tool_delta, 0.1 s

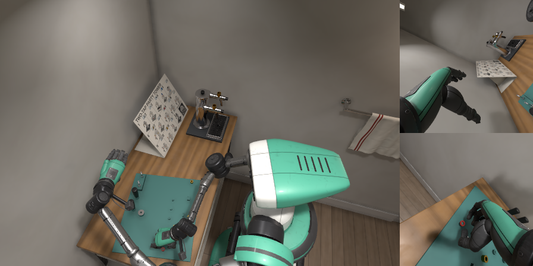R -137 1268 395, 0 100 0, -100 0 -3, 15, tips 17 26 106, 17 68 107, 6 43 74, -10 40 66, -21 39 59. L -310 922 592, -25 76 60, -39 49 -78, 96, tips 15 12 123, 21 -106 124, 4 -106 125, -13 -107 122, -28 -104 102. Base. Camera 2084, 1 76 65, 100 -2 0

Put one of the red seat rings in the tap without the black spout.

R500502503500500500501t500500500i500500500m500500500r500500499l500500500 L500500500 B500500500
